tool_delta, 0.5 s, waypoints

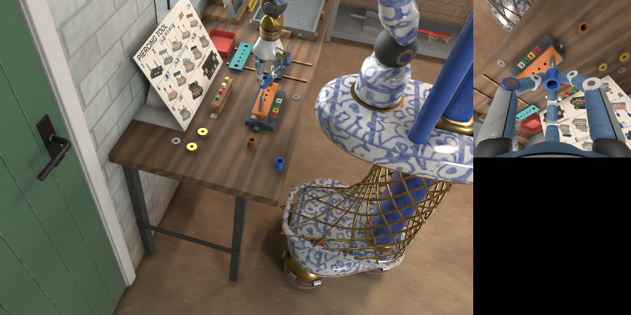R 126 790 1023, 0 100 -1, -100 0 -6, 20, tips 0 -18 146, 16 9 146, -15 9 146. Base. Camera 1745, 4 75 66, 100 -5 0

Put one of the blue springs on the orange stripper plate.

R500501530501500500485t500509496i490494495m510493495 B500500500
